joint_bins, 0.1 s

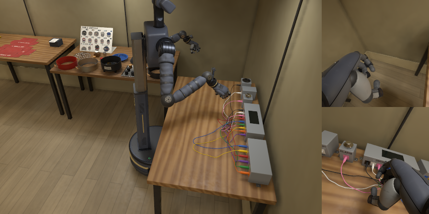R joints -11 41 8 127 26 -74 57, 457 -353 1012, 20 26 -95, 85 -53 3, 12, tips 17 28 106, 17 67 108, 7 44 74, -10 40 66, -22 39 59. L joints -11 35 17 128 35 -78 42, 441 350 1024, 14 -31 -94, -91 -42 0, 12, tips 17 -27 107, 17 -66 108, 6 -44 74, -10 -40 66, -21 -39 60. Torso joints 831. Base. Camera -182 -1757 2032, 11 79 -60, 99 -14 -1

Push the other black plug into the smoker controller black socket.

124 132 134 129 140 130 122 33 128 128 128 128 128 128 128 128 128 128 128 128 128 128 128 128 128 128 128 128 128 128 33 128 128 128 128 128 128 128 128 128 128 128 128 128 128 128 128 128 128 128
